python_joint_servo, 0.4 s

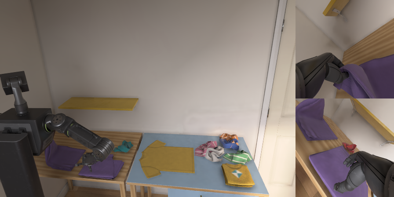R joints -53 65 -18 129 -43 -33 90, 239 -270 892, 17 4 -98, 96 21 18, 57, tips 13 4 104, 18 74 106, 4 74 105, -11 75 102, -23 76 91. L joints -5 12 -18 119 -22 -70 40, 470 186 962, 23 7 -97, -93 -29 -24, 2, tips 11 -37 103, 14 -52 105, 3 -52 104, -11 -48 102, -23 -48 92. Torso joints 880. Base. Camera -989 -876 1906, 93 12 -36, 11 -99 -5
right.servo_j([-0.926, 1.142, -0.311, 2.248, -0.759, -0.584, 1.571])
right.gripper.move(0.057)
right.move_thumb(0.013, 0.004, 0.104)
right.move_index(0.018, 0.074, 0.106)
right.move_middle(0.004, 0.074, 0.105)
right.move_ring(-0.011, 0.075, 0.102)
right.move_little(-0.023, 0.076, 0.091)
left.servo_j([-0.082, 0.201, -0.312, 2.072, -0.378, -1.227, 0.695])
left.gripper.move(0.002)
left.move_thumb(0.011, -0.037, 0.103)
left.move_index(0.014, -0.052, 0.105)
left.move_middle(0.003, -0.052, 0.104)
left.move_ring(-0.011, -0.048, 0.102)
left.move_little(-0.023, -0.048, 0.092)
torso.move(0.880)
base.move(0.000, 0.000, 0.000)

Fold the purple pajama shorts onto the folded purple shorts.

right.gripper.move(0.058)
right.move_index(0.018, 0.075, 0.105)
right.move_little(-0.023, 0.077, 0.091)
left.servo_j([-0.058, 0.096, -0.446, 2.048, -0.542, -1.231, 0.721])
left.gripper.move(0.000)
left.move_thumb(0.019, -0.069, 0.082)
left.move_index(0.016, -0.031, 0.096)
left.move_middle(0.004, -0.042, 0.100)
left.move_ring(-0.010, -0.047, 0.102)
